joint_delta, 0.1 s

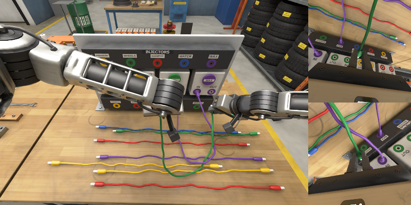R joints 93 62 -124 112 -136 32 -83, 492 -245 125, 57 23 -79, 20 89 40, 13. L joints 92 9 -106 106 -124 83 -72, 438 -19 179, 52 4 -85, -8 100 0, 13. Torso joints 481. Base. Head 0 46. Camera 121 0 555, 70 0 -72, 0 -100 0

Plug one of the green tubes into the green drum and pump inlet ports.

R420457515408481371479487 L485478493396482419411487 B500500500
